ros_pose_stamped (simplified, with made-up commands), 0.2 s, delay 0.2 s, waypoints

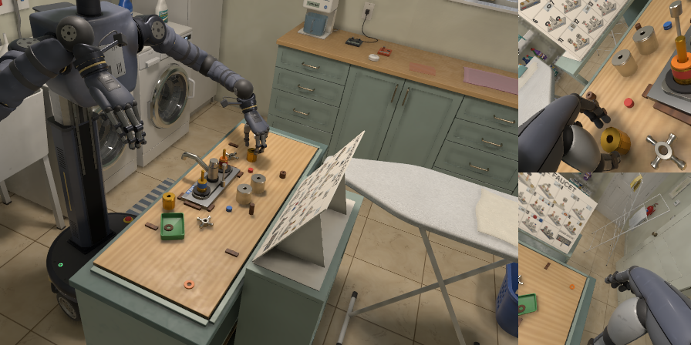R 529 -305 1259, 0 0 -100, 100 0 0, 96, tips 15 -12 123, 21 106 124, 4 106 125, -13 107 122, -28 104 102. L 516 314 920, 0 0 -100, -96 27 0, 44, tips 15 -17 124, 23 -77 126, 6 -77 125, -10 -40 65, -22 -39 59. Base. Camera 1193 -857 1774, -39 72 -58, 83 55 12
right_pose: {position: {x: 0.5289, y: -0.3052, z: 1.2586}, orientation: {x: -0.707, y: -0.707, z: 0.000, w: 0.000}}
right_gripper: {position: 0.0960}
right_thumb: {thumb_x: 0.0149, thumb_y: -0.0120, thumb_z: 0.1231}
right_index: {index_x: 0.0211, index_y: 0.1056, index_z: 0.1242}
right_middle: {middle_x: 0.0039, middle_y: 0.1063, middle_z: 0.1253}
right_ring: {ring_x: -0.0126, ring_y: 0.1067, ring_z: 0.1216}
right_little: {little_x: -0.0282, little_y: 0.1044, little_z: 0.1022}
left_pose: {position: {x: 0.5164, y: 0.3139, z: 0.9204}, orientation: {x: -0.603, y: 0.797, z: 0.002, w: 0.000}}
left_gripper: {position: 0.0442}
left_thumb: {thumb_x: 0.0152, thumb_y: -0.0174, thumb_z: 0.1244}
left_index: {index_x: 0.0235, index_y: -0.0767, index_z: 0.1255}
left_middle: {middle_x: 0.0064, middle_y: -0.0765, middle_z: 0.1254}
left_ring: {ring_x: -0.0099, ring_y: -0.0404, ring_z: 0.0655}
left_little: {little_x: -0.0217, little_y: -0.0391, little_z: 0.0587}
base: {forward: 0.0000, left: 0.0000, turn_left: 0.000}

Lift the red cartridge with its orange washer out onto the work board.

right_pose: {position: {x: 0.5280, y: -0.3056, z: 1.2586}, orientation: {x: -0.707, y: -0.707, z: 0.000, w: 0.000}}
left_pose: {position: {x: 0.5134, y: 0.2640, z: 0.9804}, orientation: {x: -0.602, y: 0.799, z: 0.000, w: 0.002}}
left_gripper: {position: 0.0434}
left_thumb: {thumb_x: 0.0150, thumb_y: -0.0175, thumb_z: 0.1245}
left_index: {index_x: 0.0234, index_y: -0.0761, index_z: 0.1255}
left_middle: {middle_x: 0.0065, middle_y: -0.0762, middle_z: 0.1256}
left_ring: {ring_x: -0.0099, ring_y: -0.0405, ring_z: 0.0662}
left_little: {little_x: -0.0215, little_y: -0.0389, little_z: 0.0593}
